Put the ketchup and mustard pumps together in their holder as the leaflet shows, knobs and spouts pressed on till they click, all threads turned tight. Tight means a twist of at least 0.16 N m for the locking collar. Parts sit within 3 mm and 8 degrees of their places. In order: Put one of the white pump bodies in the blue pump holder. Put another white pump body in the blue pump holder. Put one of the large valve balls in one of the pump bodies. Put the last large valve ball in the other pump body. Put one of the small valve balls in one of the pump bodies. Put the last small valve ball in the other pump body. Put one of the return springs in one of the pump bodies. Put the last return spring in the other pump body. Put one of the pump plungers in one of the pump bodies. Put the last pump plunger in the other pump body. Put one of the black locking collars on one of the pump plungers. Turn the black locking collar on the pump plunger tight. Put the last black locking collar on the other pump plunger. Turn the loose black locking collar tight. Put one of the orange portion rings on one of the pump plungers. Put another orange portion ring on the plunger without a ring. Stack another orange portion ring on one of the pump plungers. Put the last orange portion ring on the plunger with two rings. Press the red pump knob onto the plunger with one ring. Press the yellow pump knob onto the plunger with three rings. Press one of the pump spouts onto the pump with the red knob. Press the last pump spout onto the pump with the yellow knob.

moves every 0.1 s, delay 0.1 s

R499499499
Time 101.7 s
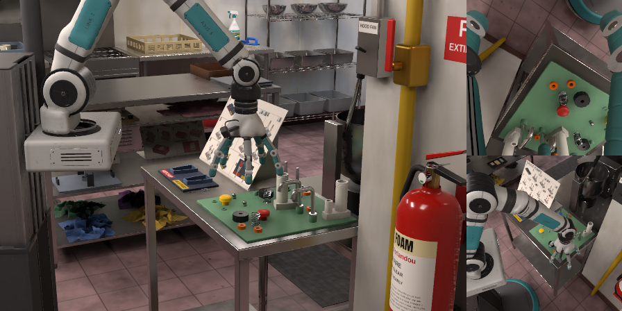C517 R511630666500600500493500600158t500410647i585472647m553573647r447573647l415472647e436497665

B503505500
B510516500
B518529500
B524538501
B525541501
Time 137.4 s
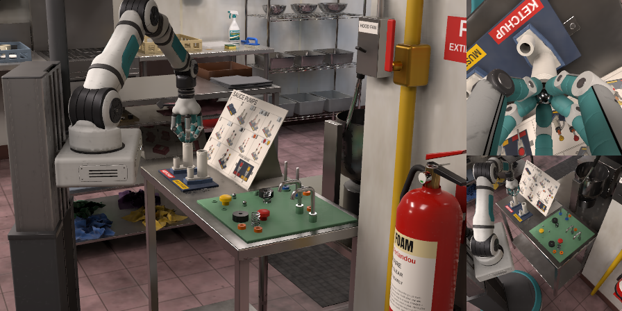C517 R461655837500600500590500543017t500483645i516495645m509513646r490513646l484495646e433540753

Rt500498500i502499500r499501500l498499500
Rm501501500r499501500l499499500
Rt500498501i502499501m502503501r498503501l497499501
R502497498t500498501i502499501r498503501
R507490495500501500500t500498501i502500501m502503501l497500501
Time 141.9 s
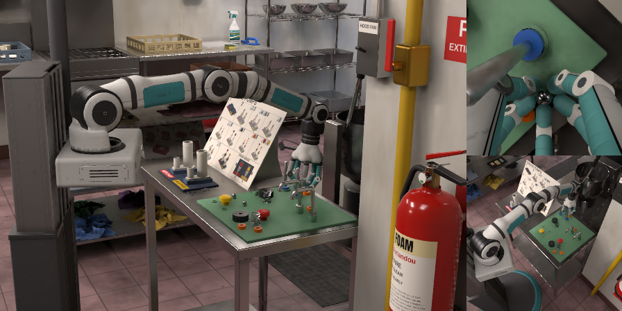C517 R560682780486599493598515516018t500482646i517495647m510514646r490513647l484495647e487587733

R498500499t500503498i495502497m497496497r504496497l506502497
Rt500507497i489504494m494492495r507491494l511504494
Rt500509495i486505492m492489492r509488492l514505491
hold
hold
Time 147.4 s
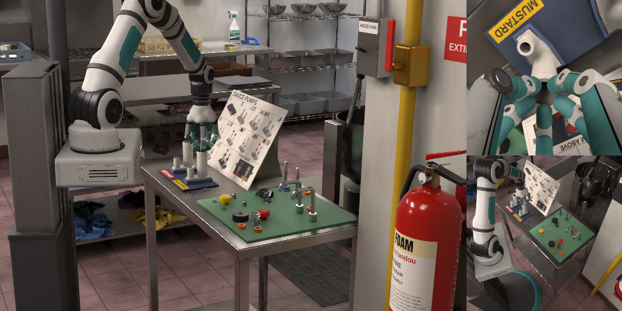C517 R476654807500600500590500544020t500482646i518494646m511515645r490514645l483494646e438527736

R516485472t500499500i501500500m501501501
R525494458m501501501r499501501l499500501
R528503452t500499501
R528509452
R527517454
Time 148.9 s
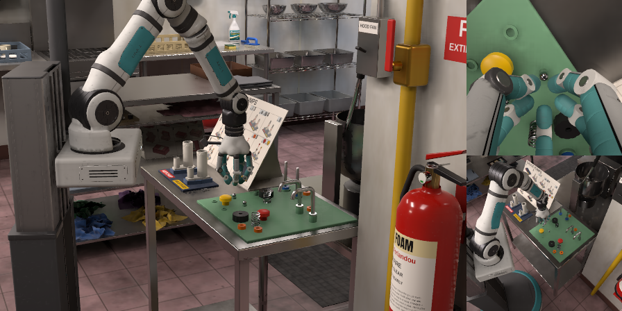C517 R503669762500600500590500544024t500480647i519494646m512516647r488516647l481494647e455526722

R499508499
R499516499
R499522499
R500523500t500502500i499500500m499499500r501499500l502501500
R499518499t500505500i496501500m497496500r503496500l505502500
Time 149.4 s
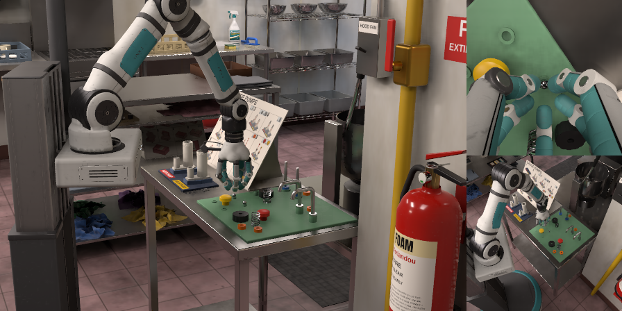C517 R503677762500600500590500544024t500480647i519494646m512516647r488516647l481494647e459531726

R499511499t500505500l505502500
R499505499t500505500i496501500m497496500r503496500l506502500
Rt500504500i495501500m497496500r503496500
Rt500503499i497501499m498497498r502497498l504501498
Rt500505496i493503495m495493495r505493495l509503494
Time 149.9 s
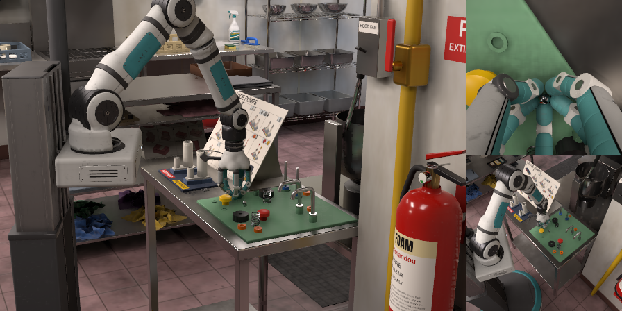C517 R504682762500600500590500544012t500486647i514495647m508511647r492511647l487496648e460533727

R499497500t500508495i490504493m493491493r507490493l513504492
R496487503t500506496i492503495m495493495r505493495l510503494
R492476508500500499500
R483468519501500498500i493502496
R475466530501500497500
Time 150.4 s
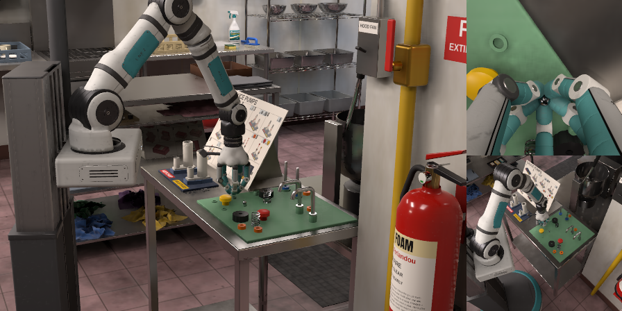C517 R501675765501600500590499543008t500488645i512496645m507509645r493510645l489496646e454528726

R469468535501500497500m495494496
R464472534502500498500
R458477531502500498500
R453483527502500497500t500507496i491503495m494492494r506492494l511503493
R448490522502500497500t500506497i492502496m494493495r505493495l509503494
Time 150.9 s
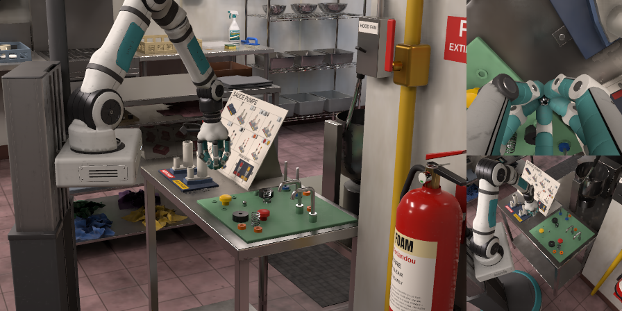C517 R483661783507600503590493543008t500488645i512496645m507509645r493510645l489496646e438521727

R446495520502500498500i493502496m495494496r504494496l509503495
R448498523501500498500i491502495m494493495r505493495l510503494
R452499529501500498500t500508496i490503494m493492494r506491494l511504493
R462500538502500498500t500507496i492503495m494493495r505493495l510503494
R474500547502500497500t500506497i493502496m495494496r504494496l509503495
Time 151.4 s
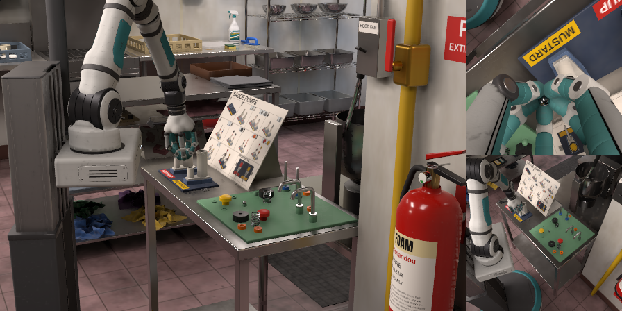C517 R456659797512599505589487543008t500488645i512496645m507509645r493509645l489497646e426520732

R486500553502500497500
R494500555502500498500
R499502555502500498500i492502496r505493496
R500506551502500498500i493502496r504494496
R500516532502500498500i492502496r505493496
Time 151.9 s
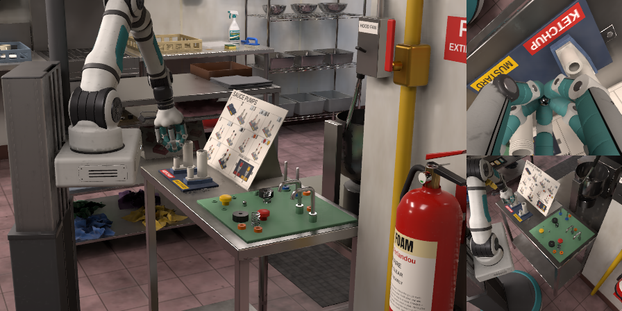C517 R451660826517598507589481542008t500488645i512496645m507509645r493510645l489497646e424532748

R499524510t500507496i491503495m494492494r506492494l511503494
R500517499t500508496i489503494m493491494r506490494l513503493
Rt500507496i491502495m494492495r505492495l511503494
R500500498t500506497i493502496m495494496r504494496l509502495
hold
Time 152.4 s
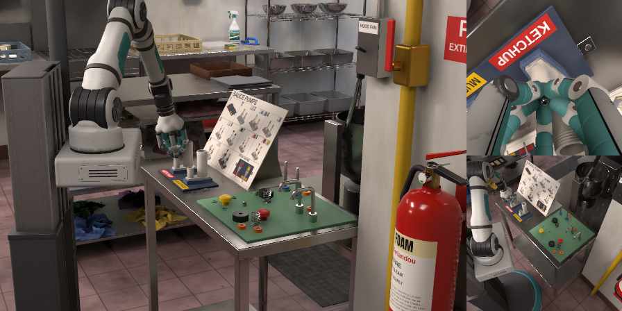C517 R451667832518598509588480542008t500488645i512496645m507509645r493509645l489496646e425537752

hold
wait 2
R501498499
hold
R500499499
hold
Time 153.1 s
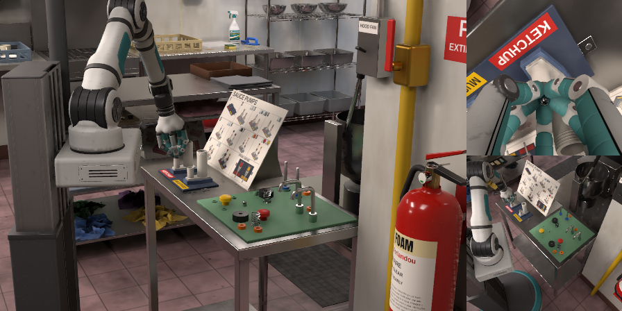C517 R451668832518598509588480542008t500488646i512496645m507509645r493510645l489496646e425537752

hold
R500501498t500503498i496501498m498497498r502497498l504501497
R500502498t500501500i499500500m500499500r500499500l501500500
Rt500499500i501500500m500501500r500501500l499500500
Rm500501500r500501500
Rt500499499i501500499m501501499r500501499l499500499
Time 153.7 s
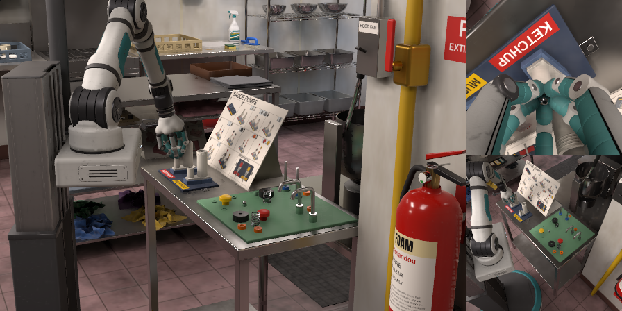C517 R451668831518598509588480542011t500486646i513496645m508511646r492511646l487496646e425537753

Rt500499500i501499500r499501500
Rt500498500i502499500m501501500r499501500l498499500
Rr499501500l499499500
R499497499i501500500r499501500l498499500
R497487498t500499501i501500501m501502501r499501501
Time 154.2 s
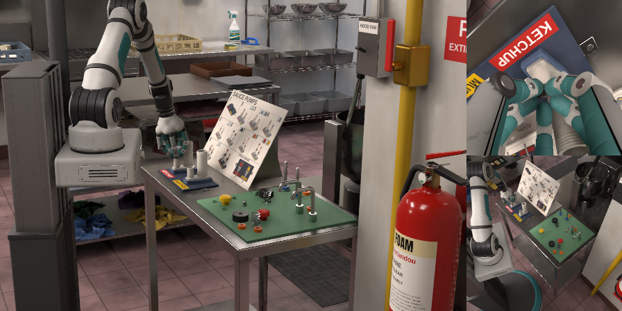C517 R451668832518598509588480542014t500484646i515495645m509512646r491512646l486495646e425537752

R496475495t500497501i502500501m502503501r498503501l497499501
R503466486t500496501i504499501m502504501r497504501l496499501
R512464475499500501500t500497500
R522472464498500503500m501502500
R529484458498500503500
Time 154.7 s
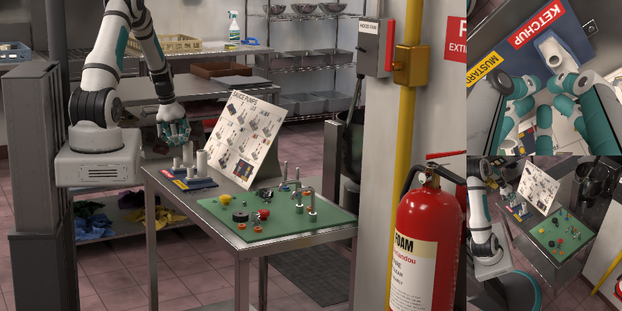C517 R455653822517598508589482542023t500481647i518494646m511515647r489516647l482494647e425526741

R534493456499500503500
R534496456499500503500
R534498456498500502500
R534500456498500502500
R533503455498500502500
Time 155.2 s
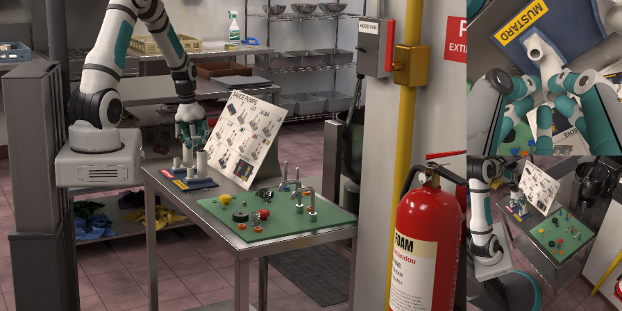C517 R473652799512599506589487543023t500481647i519494646m511516646r488516647l481494647e432520728

R533505455498500502500
R532508455498500502500
R532511456498500503500
R531514456
R530516456499500502500
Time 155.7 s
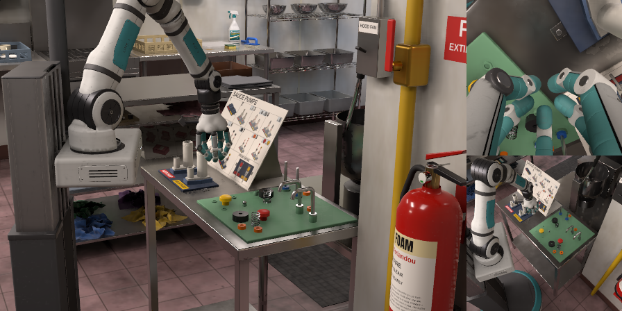C517 R491657775507600503590493543023t500481647i519494646m511516646r488516647l481494647e441519721

R529517456498500502500
R529517456498500503500
R529516457498500502500
R529516458499500502500
R524513465499500501500
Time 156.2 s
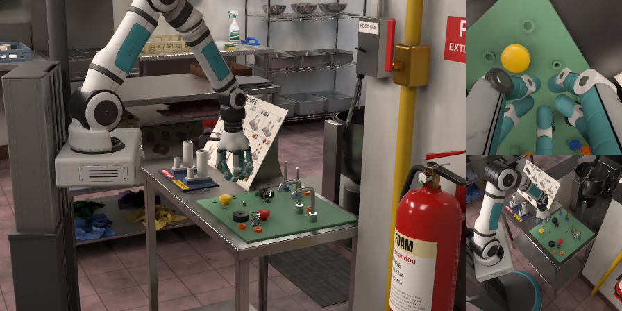C517 R507666753501600501590498544023t500481647i519494646m511516646r488516647l481494647e454523716

R518510473499500501500
R508505485
hold
R499499499
hold
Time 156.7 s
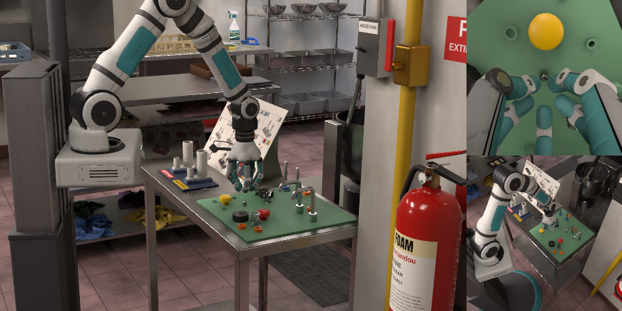C517 R511669745500600500590500544023t500481647i519494646m511516646r488516647l481494647e458525714

R500500499
R500508499
R499517499
R499522499
R500522499t500502500i499500500m499499500r501498500l502501500
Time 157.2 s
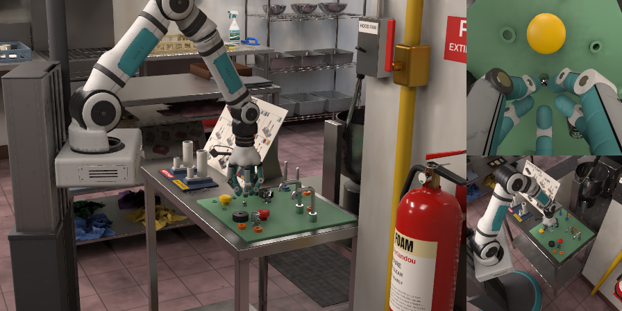C517 R512676745500600500590500544023t500481647i519494646m511516646r488516647l481494647e462529716

R500518499t500505500i496501500m497496500r503496500l505502500
R499512499r503496500
R498505499t500505500i496502500m497496500r503495500l505502500
Rt500504500i495502500m497496500r503496500l504501500
Rt500502499i498501499m499498499r502497498l503501498
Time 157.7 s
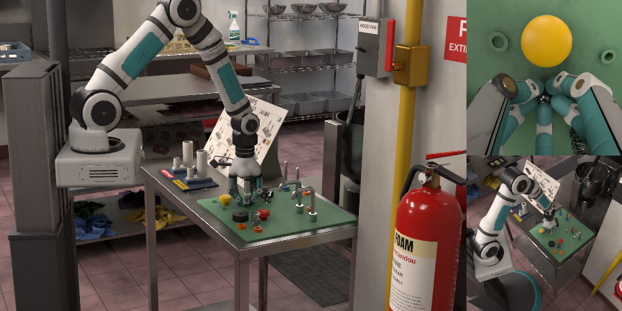C517 R512682745500600500590500544012t500486647i515495647m508512647r491511647l486496647e465532718

Rt500505497i493502496m496494496r505494495l508502495
R500497499t500507496i492503495m494492494r506492494l510503494
R499487499
R499474499500500499500
R499459499
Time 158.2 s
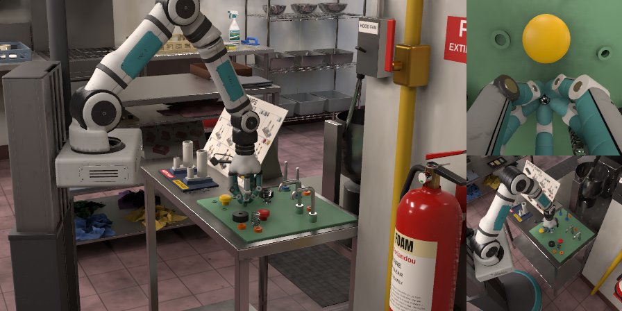C517 R512676745501600500590499544009t500488646i512496645m508510646r493510646l488496646e462529716

R499450499501500498500
R499446499501501498500t500507496i492502495m494492495r505492495l509503495
R498445499501501498500t500508495i490503494m493491493r506491494l511503494
R495445500501500498500t500509495i489503493m492490492r507490493l512504493
R489447502m492489492r507489492l513504492
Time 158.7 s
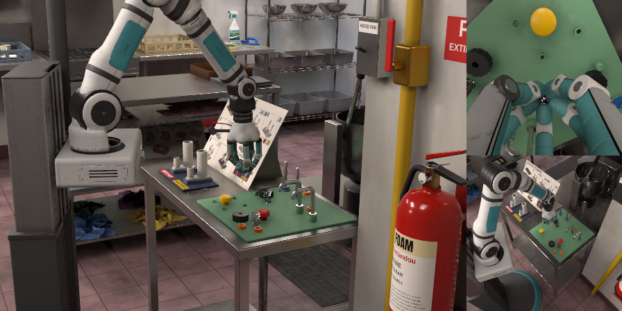C517 R511649746505600502590495543008t500488646i512496645m507510645r493510646l489497646e444515707

R477455507501500499500
R465466512501500498500t500509495r507489493
R455480515
R450491517501500498500
R449497519
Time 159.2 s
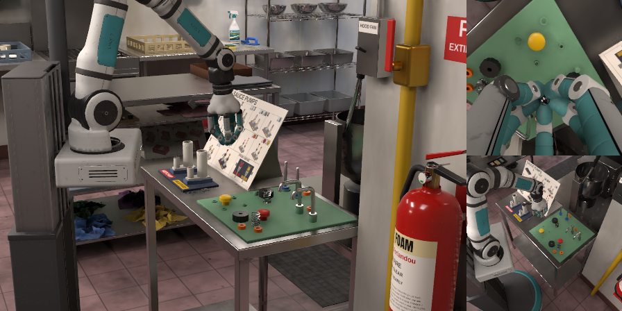C517 R492633753509600504590491543008t500488646i512496645m507510645r493509645l489497646e425509698

R451499522501500499500
R456500529501500499500
R462500537502500499500
R472500545502500499500
R481500550501500499500
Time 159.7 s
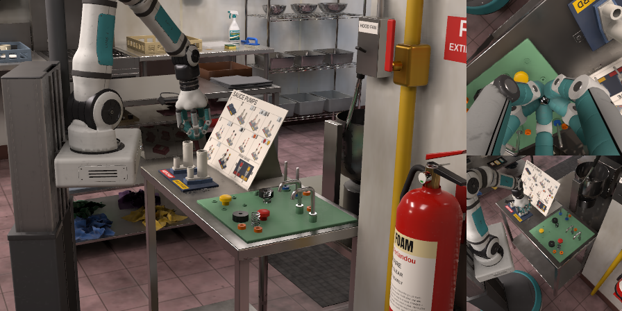C517 R471633770512599505590487543008t500488646i512496645m507510645r493509646l489497646e419508700

R489501553501499498500
R492502553502499498500t500508495i491503495m493492494r505492494l511503494
R493510550502500499500t500509494i490503494m492491493r506490493l512503493
R494520545502500499500m492490493l513504492
R496534532502500498500
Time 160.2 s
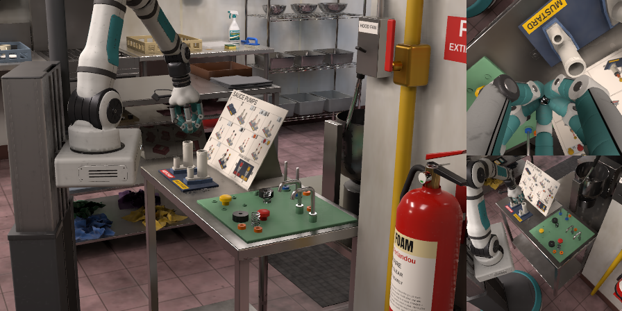C517 R466638797515599506589484543008t500488645i512496645m507510645r493509645l489496646e425514719

R498545518502500498500i489503494
R499552507502500498500
R500552501502500498500
R500544498
R500533497501500499500
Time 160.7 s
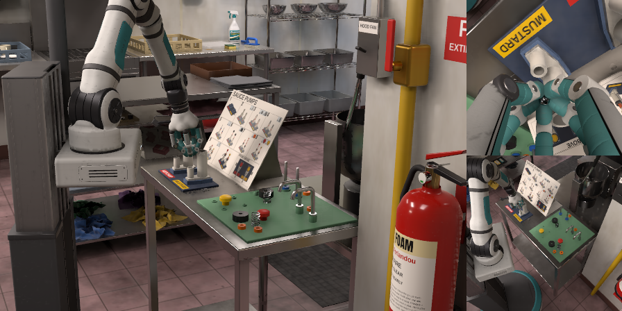C517 R466663803518598508588480542008t500488645i512496645m507510645r493509645l489497646e430524736

R500517498
R499505498t500506496i494502496m495493495r504494496l508502495
hold
hold
R500501499t500505498i495502498m496495497r503495498l507502497
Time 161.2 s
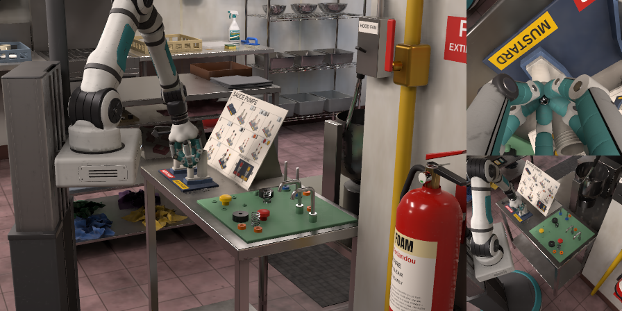C517 R466668802519598509588479542008t500488645i512496645m507510645r493510645l489496645e431526738

R500502499t500502499i498501499m499498499r501498499l502501499
Rt500499500i500500501m500501500r500501500l499500500
Ri501500500
Rm500501500r500501500
Rt500499499i501500499m501501499r499501499l499500499
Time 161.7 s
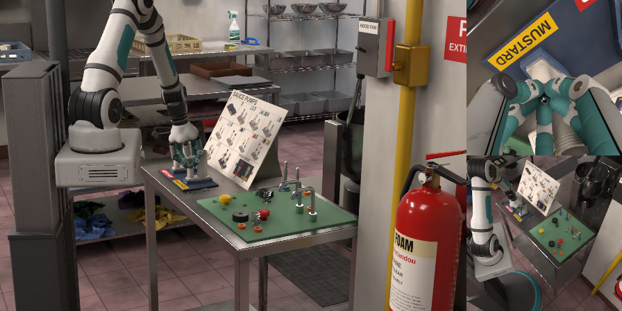C517 R466668802519598509588479542012t500486645i513496646m508511646r492511646l487496646e431526739

Rt500499500l499500500
Rt500499500
hold
R498491498i501499501m501501501r499501501l499499501
R495478497t500498501i502499501m501502501r498502501l497499500
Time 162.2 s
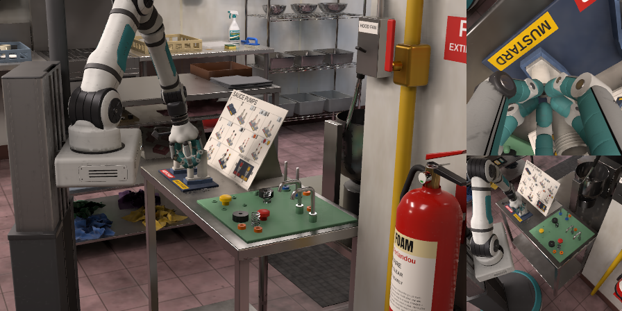C517 R466667802519598509588479542014t500485645i514496645m509512645r491512645l486496646e431525738

R498465493500500501500t500494501i506498501m504505501r496505501l494498500
R506459489500500502500t500490501i509497501m505508501r495508501l491497500
R521468481499501503500t500490501i510497501m506508501r494508501l491497501
R536483473498502504500
R546494469498502504500
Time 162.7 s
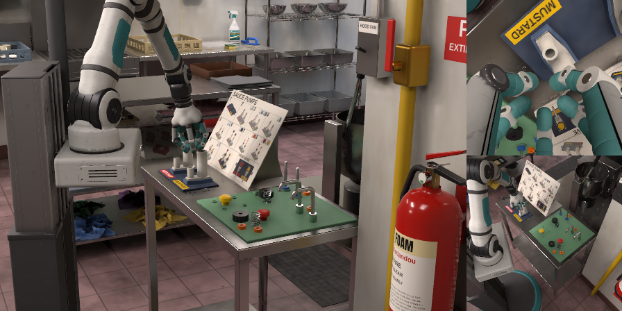C517 R473652795515599507589483541035t500474647i524492646m515520647r485520647l476492647e431518725

R548498467498501503500t500499500l498499500
R547499466498501503500
R546500466498501503500
R546501467498501503500
R546503467498501503500
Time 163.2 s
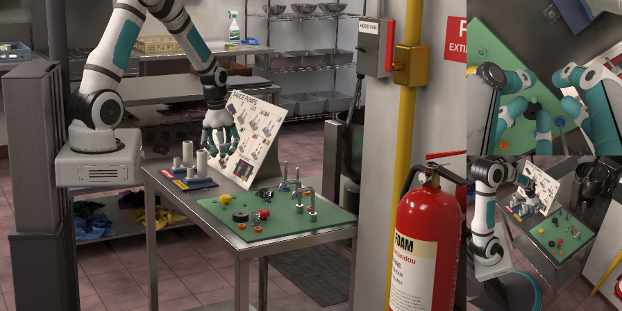C517 R498652777508600504591491540038t500473647i526492647m516521647r484521647l474492647e442519720

R545507467498502503500
R544511467499502502500
R543516467499501502500
R541520468498501503500
R535520473498501503500
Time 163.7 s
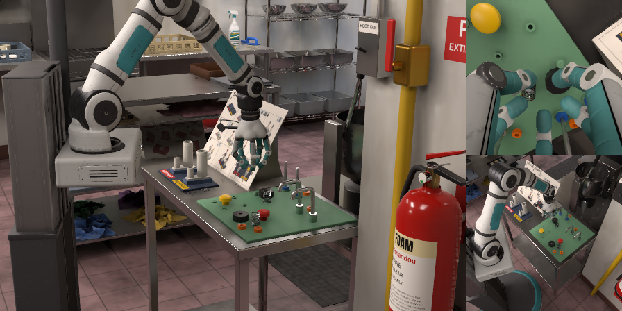C517 R522659760502600501592498538038t500473647i526492647m516521647r484521647l474492647e458527718

R527516478499501502500
R515509486
R505503494
hold
hold
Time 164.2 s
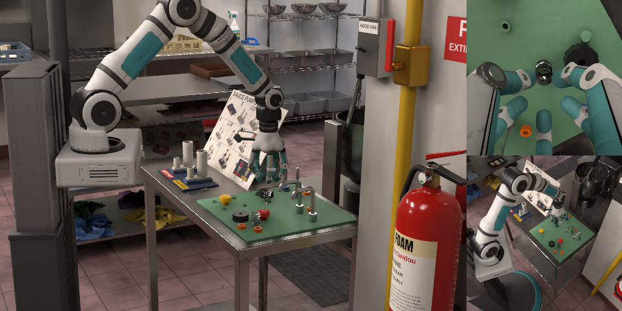C517 R530664754500600501593500537038t500473647i526492647m516521647r484521647l474492647e465531717

hold
hold
hold
R498498499
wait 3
R500508499
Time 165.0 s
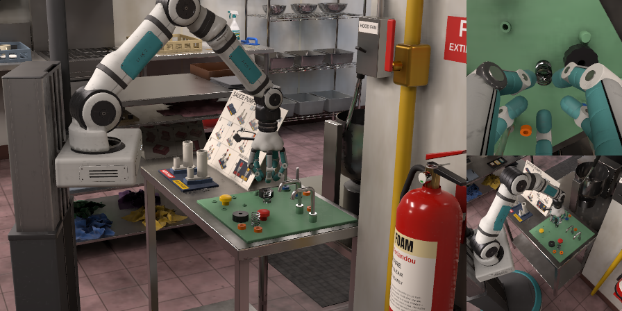C517 R529664754500600500593500537038t500473647i526492647m516521647r484521647l474492647e465531717

R500518498
R500524498
R499523499t500502500i498501500m499498500r502498500l502501500
R499518499t500505500i495502500m497496500r504496500l505502500
R499512499t500505500r504496500
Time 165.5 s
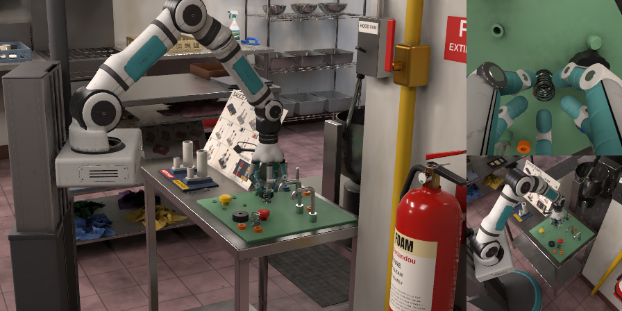C517 R530675754500600500593500537034t500475647i524492647m515520647r485520647l476492647e469537720

R499505499t500505500i495502500m497496500r504495500l505502500
Rt500505500i495502500m496496500r503495500l505502500
Rt500502499i497501499m498498499r502497499l503501499
Rt500506497i492502496m495493496r505493496l508502496
R499497499t500509495i488504493m493490493r508489492l512504493
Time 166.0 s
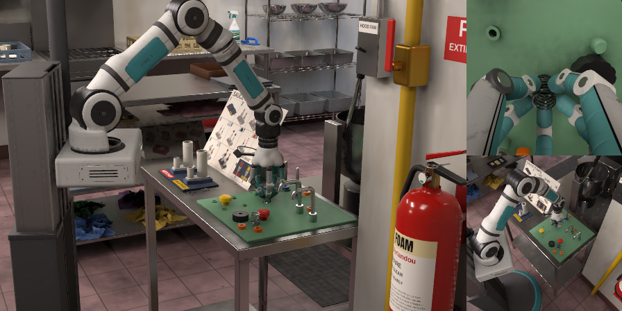C517 R530676754500600500593500537022t500480646i518494646m511516646r489515647l482494646e470538720

R498487501t500510495i487504493m492489493r508488492l512504493
R495475505
R484469516500500498500
R473469528500499498500i489504494r508490493
R468471536501499498500t500507497i491503496m494493496r506492495l509502496
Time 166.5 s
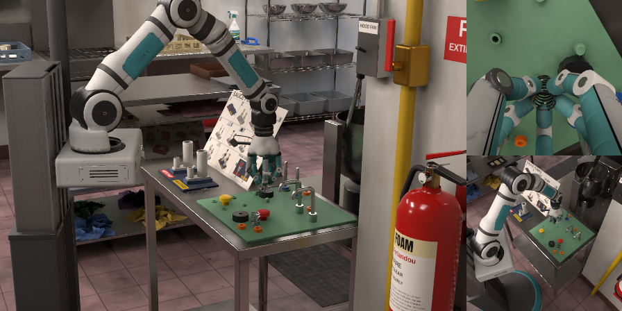C517 R524665761502600501593498538020t500481646i517494646m511514645r490514646l482495645e462530720

R467473538501499498500
R467474537501499498500i492503496m495493496
R466474537502499498500i491504495m494493495
R466475538502499498500t500508496i490504495m494492495r506491495l510503495
R466476538501499498500
